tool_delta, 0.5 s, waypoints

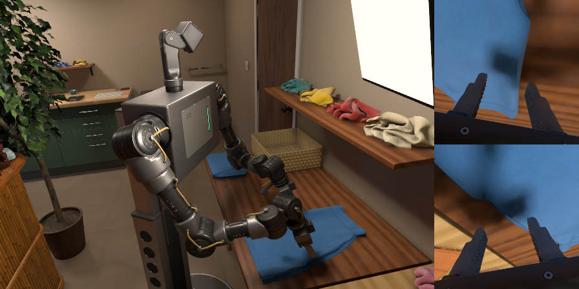R 284 749 772, 44 90 4, 4 -6 100, 55. L 287 747 1019, 45 89 -7, 5 5 100, 52. Base. Camera 822, -2 40 92, 100 6 0

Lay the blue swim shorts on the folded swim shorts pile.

R481511515485499477491 L525521495492498476495 B500500500
